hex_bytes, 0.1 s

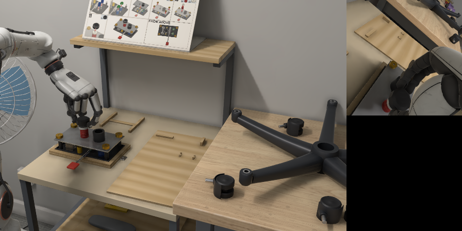R -311 660 1317, 0 100 -2, 94 0 -33, 45, tips 24 31 176, 34 98 178, 9 98 178, -15 61 80, -31 60 72. Base. Camera 785, 0 44 90, 100 -1 0

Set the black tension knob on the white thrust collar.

8097FF8097FC8056CAA7B800800800800800800800800800800800800800800800800800800
